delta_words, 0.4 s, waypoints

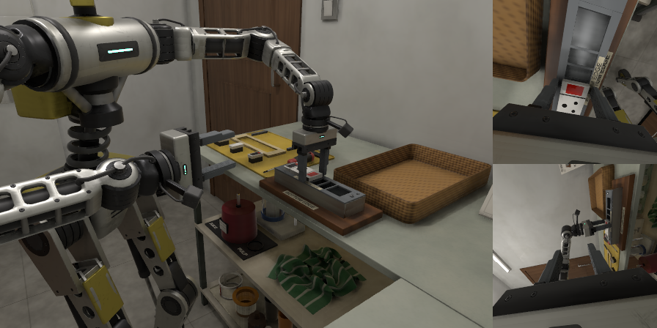R -39 217 608, 74 0 67, 0 100 0, 48. L 167 370 845, 0 100 0, -83 0 -56, 62. Base. Camera 1246, -1 37 93, 100 2 0

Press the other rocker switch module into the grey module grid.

R right 0 tipaway 0 L left 18 up 24 away 36 B500500500
